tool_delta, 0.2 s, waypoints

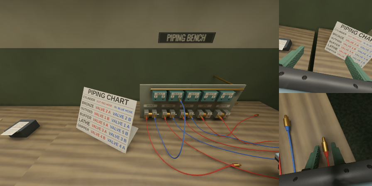R 685 539 166, 49 87 -8, -16 0 -99, 30. L -516 153 191, 9 55 83, 99 0 -11, 110. Base. Camera 1404, 0 49 87, 100 0 0

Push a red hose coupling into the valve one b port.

R501500500500500500470 L500500500
